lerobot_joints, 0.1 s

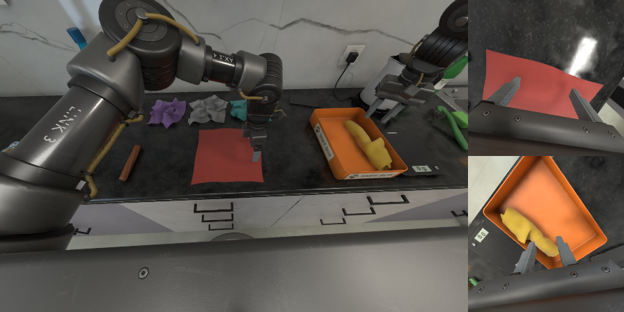R joints 131 55 -133 92 -82 22 -30, 497 -504 158, 0 0 -100, 50 87 0, 40. L joints 106 -17 -114 79 -64 21 99, 479 -97 41, 0 0 -100, -100 -4 0, 98. Torso joints 684. Base. Head -3 56. Camera 121 -4 518, 56 -3 -83, -5 -100 0
{"right_j1.pos": 131.1, "right_j2.pos": 54.6, "right_j3.pos": -133.4, "right_j4.pos": 91.7, "right_j5.pos": -81.5, "right_j6.pos": 22.0, "right_j7.pos": -30.1, "right_grip.pos": 37, "left_j1.pos": 106.1, "left_j2.pos": -16.9, "left_j3.pos": -114.3, "left_j4.pos": 78.8, "left_j5.pos": -64.0, "left_j6.pos": 20.5, "left_j7.pos": 99.3, "left_grip.pos": 89, "t1.pos": 684.3, "forward.pos": 0.0, "left.pos": 0.0, "turn_left.pos": 0.0, "pan.pos": -3.1, "tilt.pos": 56.1}

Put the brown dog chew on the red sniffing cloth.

{"right_j1.pos": 131.0, "right_j2.pos": 54.5, "right_j3.pos": -133.4, "right_j4.pos": 91.6, "right_j5.pos": -81.5, "right_j6.pos": 22.0, "right_j7.pos": -30.1, "right_grip.pos": 37, "left_j1.pos": 107.4, "left_j2.pos": -14.5, "left_j3.pos": -112.5, "left_j4.pos": 81.8, "left_j5.pos": -65.3, "left_j6.pos": 20.4, "left_j7.pos": 101.9, "left_grip.pos": 86, "t1.pos": 684.3, "forward.pos": 0.0, "left.pos": 0.0, "turn_left.pos": 0.0, "pan.pos": -3.1, "tilt.pos": 56.1}
